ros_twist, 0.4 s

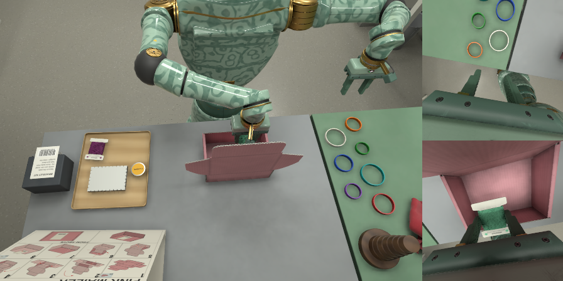R 490 20 121, 0 0 -100, 2 -100 0, 51. L 358 399 183, 13 1 -99, -1 -100 -1, 51. Base. Camera 883 -135 911, -44 4 -89, 7 100 2

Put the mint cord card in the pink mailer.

right_twist: {linear: {x: -0.001, y: 0.033, z: -0.001}, angular: {x: 0.00, y: 0.00, z: 0.00}}
right_gripper: {position: 0.044}
left_twist: {linear: {x: 0.000, y: 0.000, z: 0.000}, angular: {x: 0.00, y: 0.00, z: 0.00}}
left_gripper: {position: 0.051}
cmd_vel: {linear: {x: 0.000, y: 0.000}, angular: {z: 0.000}}
